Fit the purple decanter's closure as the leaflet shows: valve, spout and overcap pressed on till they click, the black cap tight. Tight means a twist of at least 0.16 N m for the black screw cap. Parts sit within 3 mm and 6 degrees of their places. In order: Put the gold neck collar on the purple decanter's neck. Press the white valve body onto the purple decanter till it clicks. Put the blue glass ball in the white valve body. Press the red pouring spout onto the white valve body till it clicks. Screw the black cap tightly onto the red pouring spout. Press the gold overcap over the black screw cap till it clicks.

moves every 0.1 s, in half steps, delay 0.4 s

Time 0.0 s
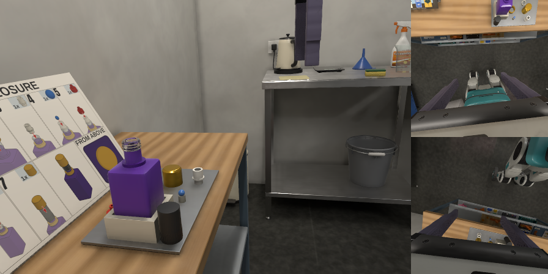C517 R551512420500600500486500401128e618461448 L542486319500600500514500599128e532438247

hold
B501500504
B505500514
B510500527
R496500498 B515501540
B519501551
R497500499 L498500496 B522501560
R497500499 B524501567
B526502572
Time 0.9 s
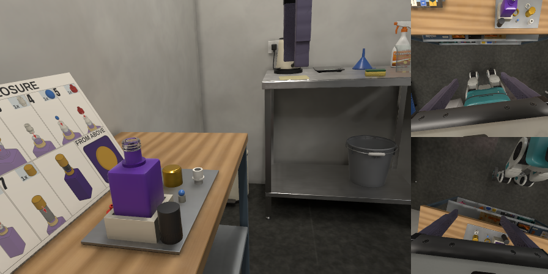C517 R539512415500600500494500400128e604461448 L538486314500600500506500600128e534438241

B526502574
B526502573
B525502569
B523501563
B519501555
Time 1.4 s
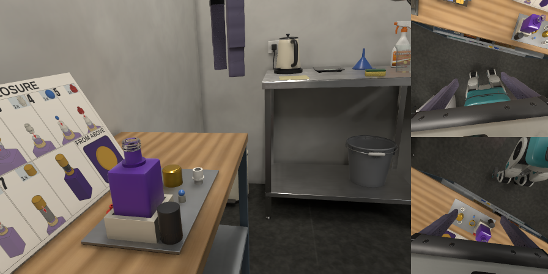C517 R505512394500600500517500401128e566460443 L527486295500600500483500599128e539438226

B515501544
R502500502 B511501532
R502500502 L502500502 B507500519
hold
R502500504 L500500504
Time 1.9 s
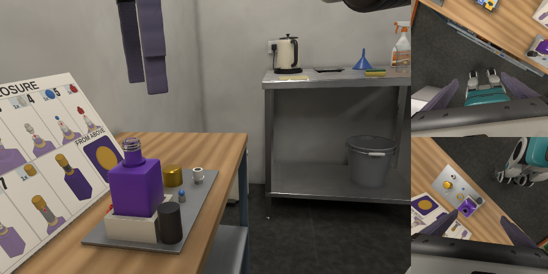C517 R476512364500600500540500408128e522460426 L521486274500600500460500592128e550438209

hold
hold
hold
E496500
E478499
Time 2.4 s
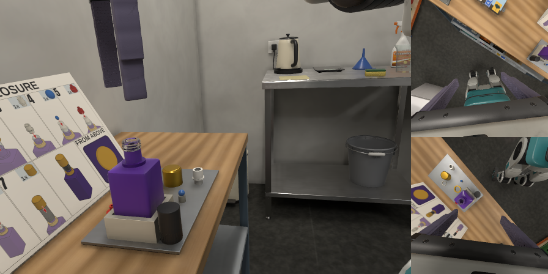C517 R472512359500600500544500410128e511461420 L521486270500600500456500590128e553438205

E447497
E413496
E385494
E371494
E372494
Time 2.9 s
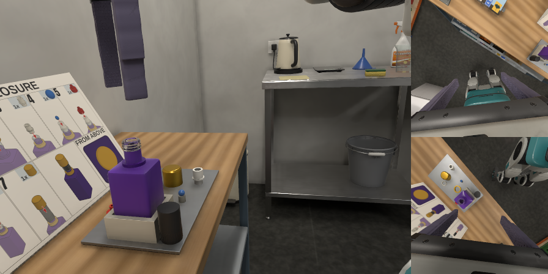C517 R472512358500600500544500410128e512461420 L521486270500600500456500590128e553438205

E388494
E418496
hold
hold
hold
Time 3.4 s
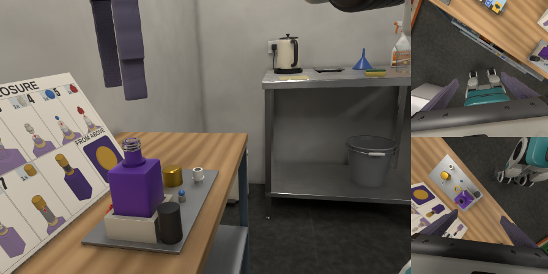C517 R472512358500600500544500410128e512461420 L521486270500600500456500590128e553438205

hold
hold
hold
hold
R499504520500506500500
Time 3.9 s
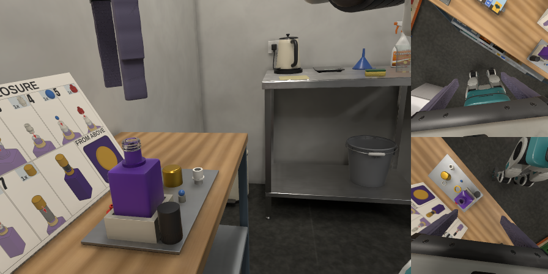C517 R472512358500600500544500410128e512461420 L521486270500600500456500590128e553438205

R499508538500512500500
R498508533500514500500
R500504518500512500500
R501502511501512498500
R499502510501512498500
R498504511502512501500
R498504511500510500500
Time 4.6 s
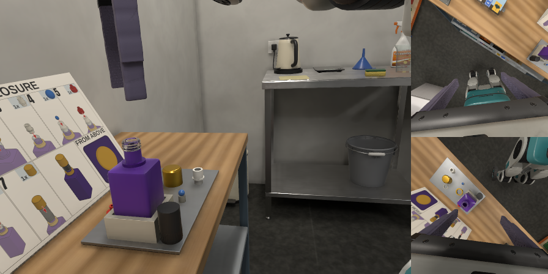C517 R471513364500600499538500407128e512470422 L521486271500600500456500590128e553438205

R501502511500510500500
R499502510500512500500
R499502510500512500500
R499502510500510500500e503508503 Le501500498
R499502510500510500500e506502502
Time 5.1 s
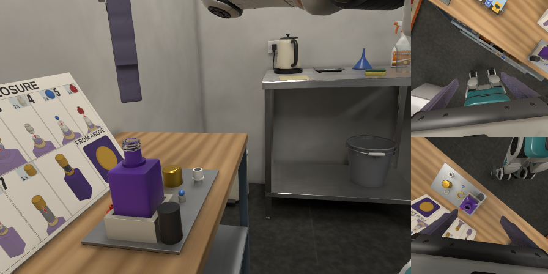C517 R471514367500600500526500404128e512478423 L521486270500600500456500590128e553438205

R500504513501512498500e507500504 Le500496500
R500502513502512501500e509500505 Le502498501
R500504516502518501500e512502508 Le503500503
R499506523500526500500e515506507
R499508528500530500500e518508510
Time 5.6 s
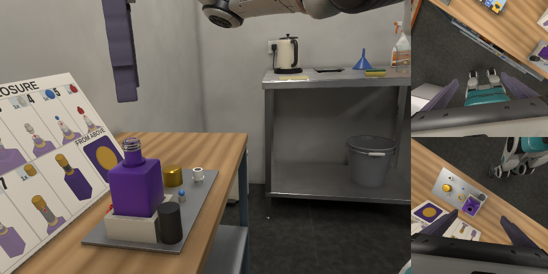C517 R471515370500600499517499401128e512480423 L521486270500600500456500590128e553438205

R499510528500528500500e518508510
R499510526500528500500e516508509
R498514533500538500500e521510510
R496524547500556500500e532520512
R497536558500570500460e539532513
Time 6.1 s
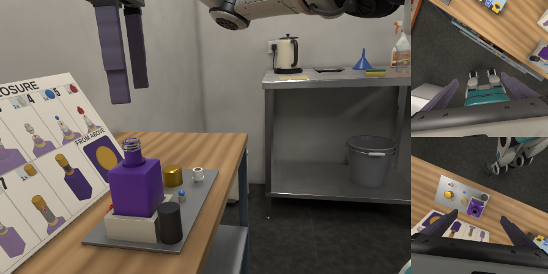C517 R471516375500600500498500400128e516482425 L521486270500600500456500590128e554438205

R497544558500574500460e533536508
R497552550501574498460e532540506
R496558541503576500500
R497562534502576501460
R499566528502574501473
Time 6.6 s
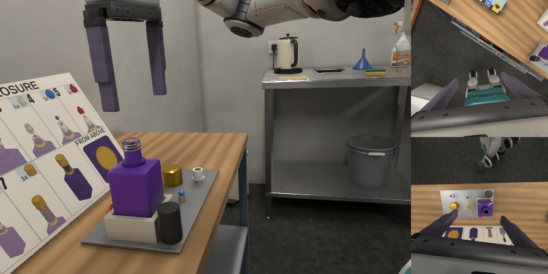C517 R470522386500600500454500411128e524487428 L521486270500600500456500590128e554438205

R497568521500574500500
R497570513499576502500
R498572506502576501500e520528499
R500572500502576501500
R498566496499568502500
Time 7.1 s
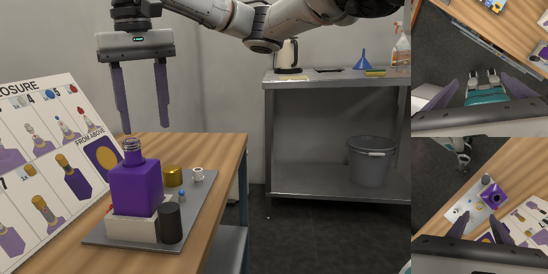C517 R470538397500600500407501464061e532495430 L521486270500600500456500590128e554438205

R498554496499550502500
R500536497500530500500
R500516497500514500500
hold
hold
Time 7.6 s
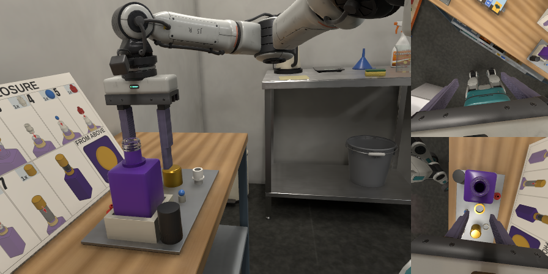C517 R469558399500600500406500533061e537501429 L521486270500600500456500590128e554438205

hold
R502518501
R502536501e505512497
R502544501e505522494
R500546500e504518495
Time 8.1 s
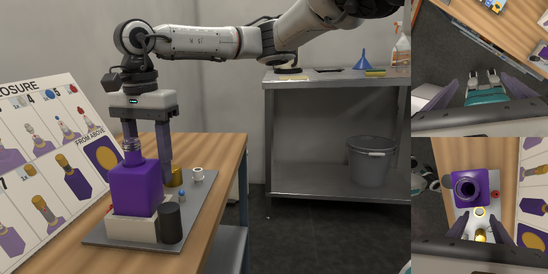C517 R469562398500600500411500546061e537501429 L521486270500600500456500590128e554438205

R500542500
R500532500
R499516502
hold
R500500500
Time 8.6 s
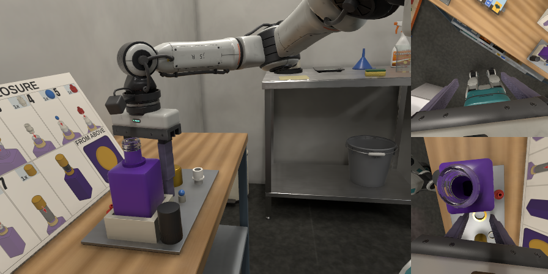C517 R469573398501600500411500546061e538505428 L521486270500600500456500590128e554438205

R501500498500500500479
hold
R500500500
hold
hold
hold
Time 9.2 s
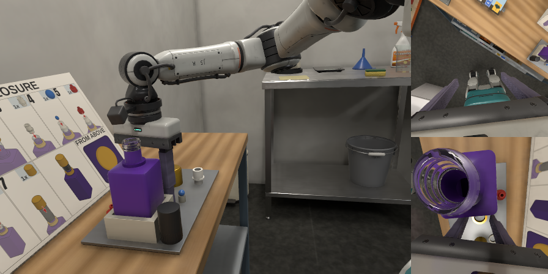C517 R469576398500600500411500546060e538505428 L521486270500600500456500590128e554438205

R500480500
R500458500
R500436500
R500418500
R498408496
R499408492
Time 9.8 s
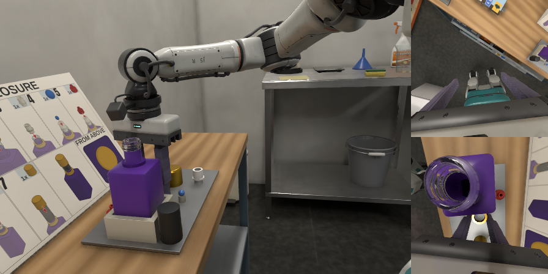C517 R469571398500600500411500546043e538505428 L521486270500600500456500590128e554438205

R499408486
R497410479
R495414466
R494424452
R491446440
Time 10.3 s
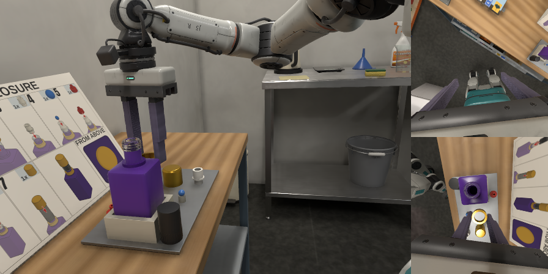C517 R469550397500600500411500546043e535503428 L521486270500600500456500590128e554438205

R492472433
R493498447
R495516469
R498520487
R500514497
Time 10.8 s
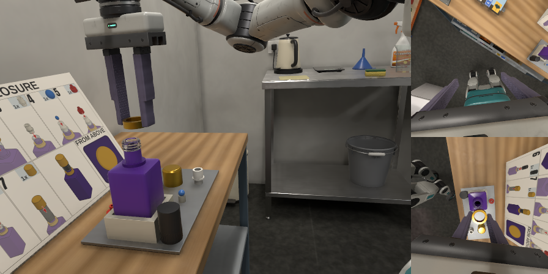C517 R467530385500600500411500546043e523493427 L521486270500600500456500590128e554438206

R500508500
R500506500
hold
hold
hold
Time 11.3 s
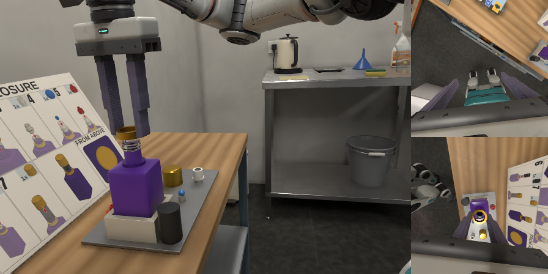C517 R467533379500600500411500546043e519489426 L521486270500600500456500590128e554438206

R500502500
R500504500
R500508500
R500510500
R500512500
R500516500
R500520500
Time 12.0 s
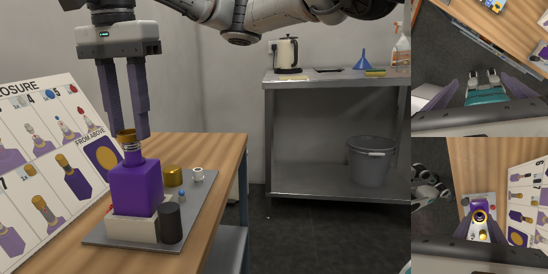C517 R467534379500600500411500546043e520490426 L521486270500600500456500590128e554438205

R500522500
R500522500
R500522500e506498502
R500518500
R499512502
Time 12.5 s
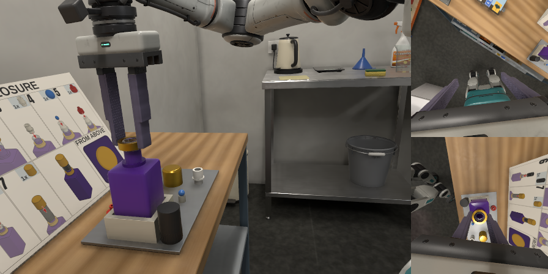C517 R467538379500600500411500546043e521491427 L521486270500600500456500590128e554438205

R499506502
R500502500
hold
hold
R500500500500500500514
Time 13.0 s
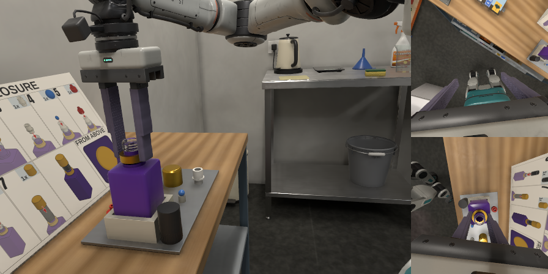C517 R466543379500600500411500546043e522491427 L521486270500600500456500590128e554438205

hold
hold
hold
R502490501
R503474505
R513472522500506500500
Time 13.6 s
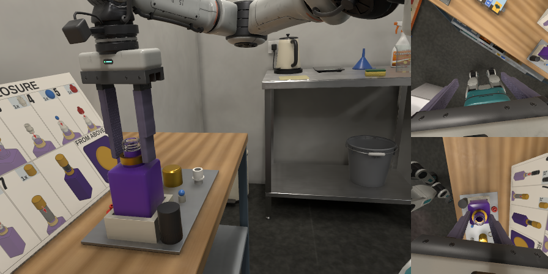C517 R466544379500600500411500546057e522491427 L521486270500600500456500590128e554438205

R527486545500514500500
R539506565500520500483
R544522575500524500500
R547534577501526498500e584540507
R547538577501526498500e587522506
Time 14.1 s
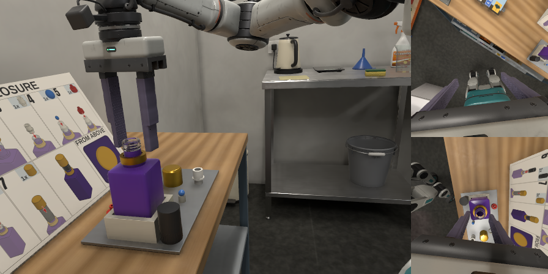C517 R469539382500600500413500549057e523493427 L521486270500600500456500590128e554438205

R545542576503524500500e582520500
R542546573503524500500
R541552569501524498500
R536558563500524500500
R529558546502520501500
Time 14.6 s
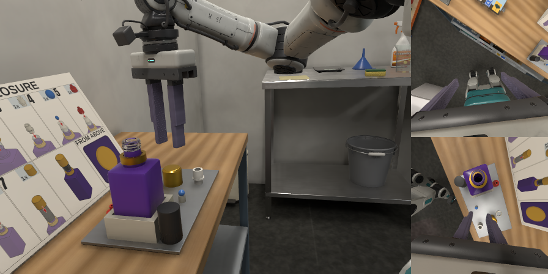C517 R481547403500600499426500567040e544506429 L521486270500600500456500590128e554438205

R516550527503514500500e529522485
R506534511503508500500e510522488
R502516504
hold
hold
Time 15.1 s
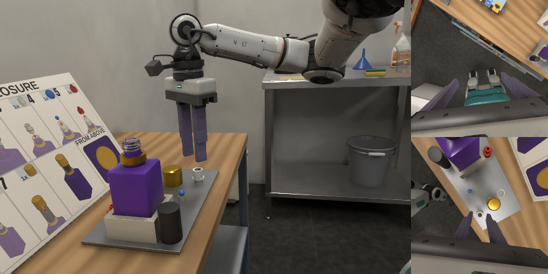C517 R490562419500600500442500581040e562512425 L521486270500600500456500590128e554438205

hold
R500514500
R500530500
R500534500
R500530500
R501518498
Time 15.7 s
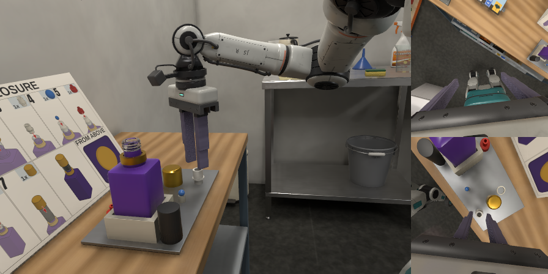C517 R491565420500600501444499583040e564515424 L521486270500600500456500590128e554438205

hold
R500500500
R500500500500500500475
hold
hold
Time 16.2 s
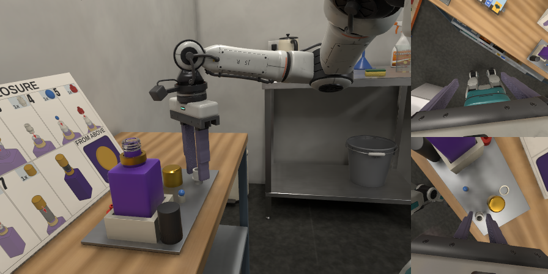C517 R491572420500600501444500583040e565516423 L521486270500600500456500590128e554438206

hold
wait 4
R500480500500500500504
R498456499
R494434489
R487420478
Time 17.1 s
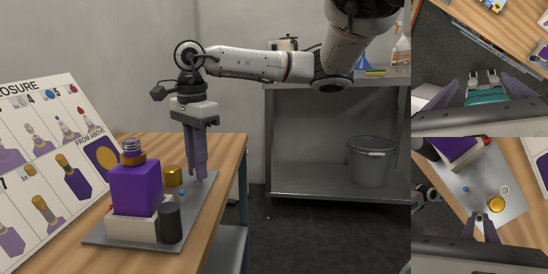C517 R491572419500600501444500583022e565516423 L521486270500600500456500590128e554438205

R479416466
R473420458e443468520
R468426448498500499500e436454522
R464432440e433452519
R461440435e429454512
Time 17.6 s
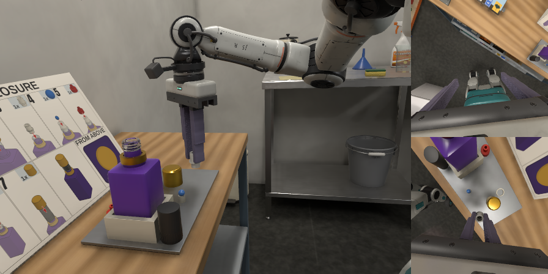C517 R489559417499600501444499583022e561514425 L521486270500600500456500590128e554438206

R461444432e425452507
R458450429
R456454428
R456460428
R459470431
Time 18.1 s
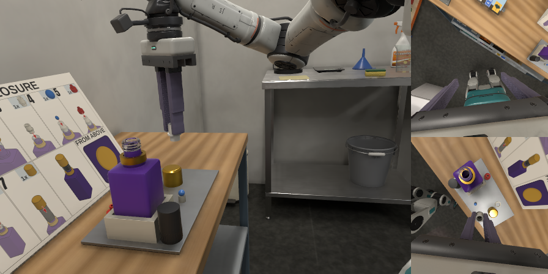C517 R480539402500600501444500583022e543503430 L521486270500600500456500590128e554438205

R468492448
R481510467
R492514485
R495510496
R500508500
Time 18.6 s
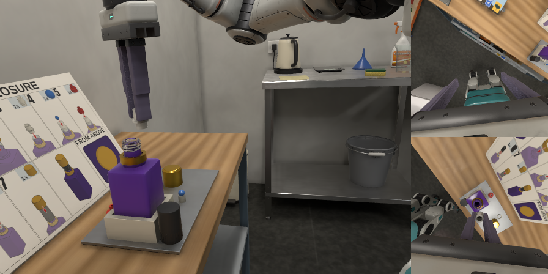C517 R469527383501600501444500583022e522488427 L521486270500600500456500590128e554438205

R502506501
hold
R500502500
hold
hold
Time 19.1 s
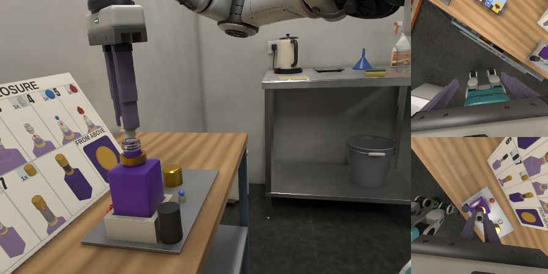C517 R466529378500600500444500583022e519486426 L521486270500600500456500590128e554438205

R499502502
R499504502
R500508500
R500510500
R500512500
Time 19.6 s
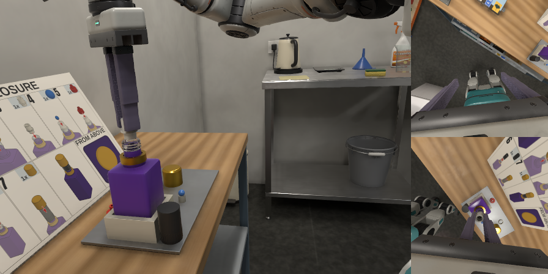C517 R466530378500600500444500583022e519486427 L521486270500600500456500590128e554438205

R500514500
R500520500
R500526500
R500534500e509518502
R500542500e510518504
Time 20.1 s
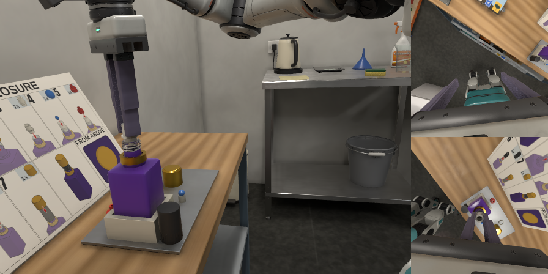C517 R466533379500600500444500583022e520486427 L521486270500600500456500590128e554438205

R502542501
R502540501
R502530501
R502518501
R502504501
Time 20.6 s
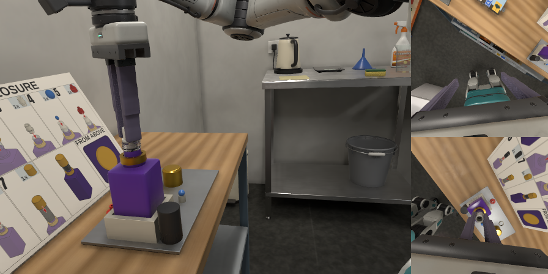C517 R466534378499600500443499582022e520488427 L522486270499600500456500590128e554438205

R500492500
R500488500
hold
hold
R500496500
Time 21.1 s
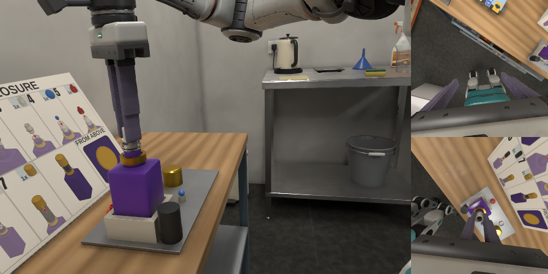C517 R466534379500600500443500583022e520488427 L521486270500600500456500590128e554438205

hold
R500500500
R500504500500500500514
hold
hold
hold
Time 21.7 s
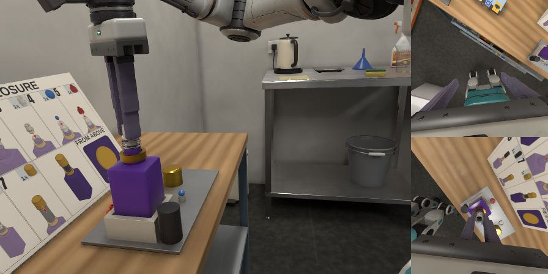C517 R466533379500600500444500583022e520488427 L521486270500600500456500590128e554438205

R500498500
R503482503
R506464508
R519464521
R530474536e529522509
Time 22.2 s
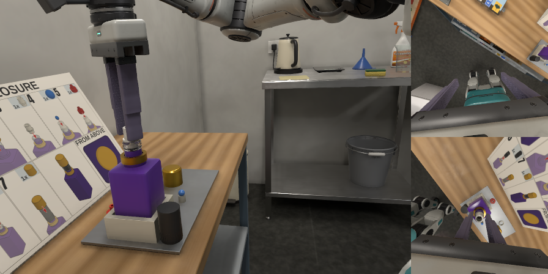C517 R466534379500600500444500583036e520488427 L521486270500600500456500590128e554438205

R539488547500500500495e548514515
R545514558e568518519
R548542560e581532517
R541566551e577534509
R530584536e568536501
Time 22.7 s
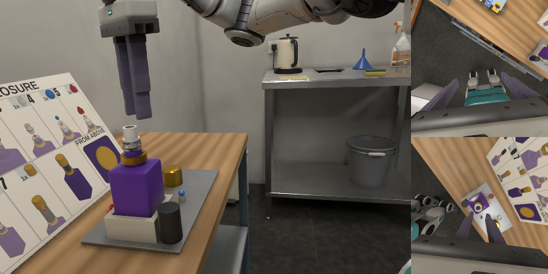C517 R471526384499600500444500583036e522490427 L521486270500600500456500590128e554438205

R519594524e553544493
R509596513e541536493
R506596508e530538489
R505588504e523536488
R500566500e515522492
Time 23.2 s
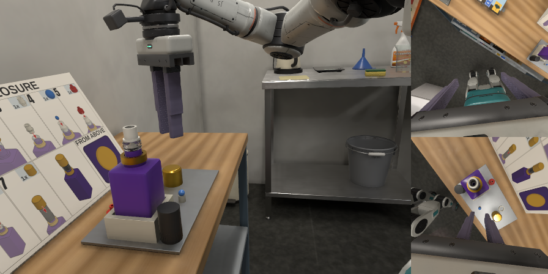C517 R482542398500600500444500583031e543498431 L521486270500600500456500590128e554438205

R500544500
R500522500
hold
hold
hold
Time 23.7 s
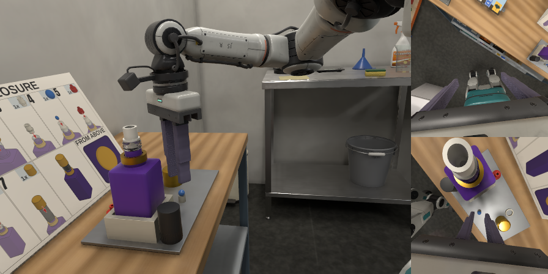C517 R483564399500600500443500583031e551508428 L521486270500600500456500590128e554438205

hold
R501512498
R503524500
R502528501
R500524500e502514494
R500514500e502514494
R500504500e500506497
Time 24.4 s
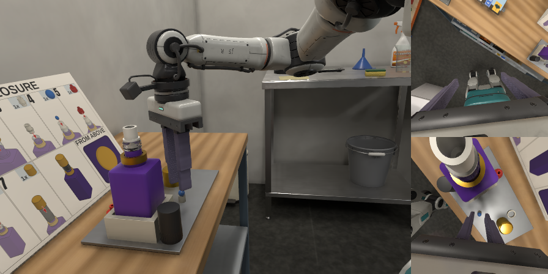C517 R483568399500600500444500583031e552508428 L521486270500600500456500590128e554438205

hold
R500500500500500500480
hold
hold
hold
hold
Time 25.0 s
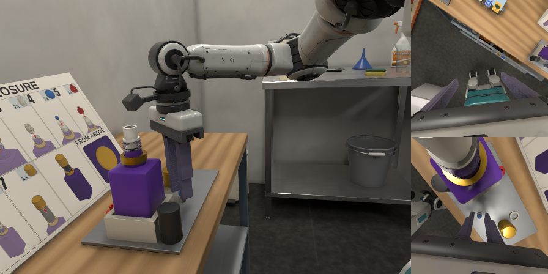C517 R483572399500600500444500583031e552510427 L521486270500600500456500590128e554438205

hold
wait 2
R500480500
R498456499
R498432499
R497416497
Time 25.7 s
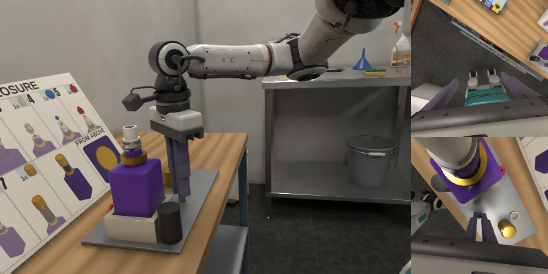C517 R483572399500600500444500583013e552510427 L521486270500600500456500590128e554438206

R495408493
R491406489
R484408481
R480412475e440448509
R470418464e437432509
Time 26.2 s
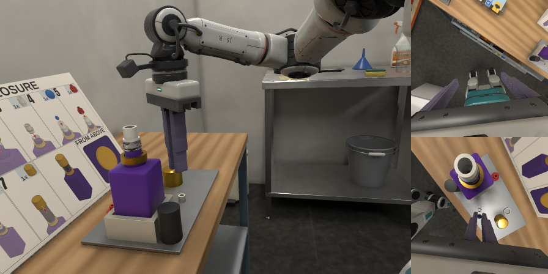C517 R482556398500600500444500583013e550509428 L521486270500600500456500590128e554438206

R464428453e426428500
R456448444e427438493
R452468440
R458488451
R473504466
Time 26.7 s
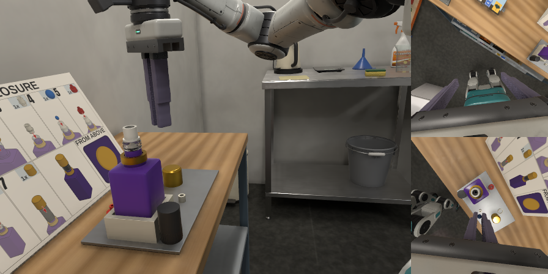C517 R477531391500600500444500583013e535498430 L521486270500600500456500590128e554438205

R487512484
R495510496
R500506500
hold
hold
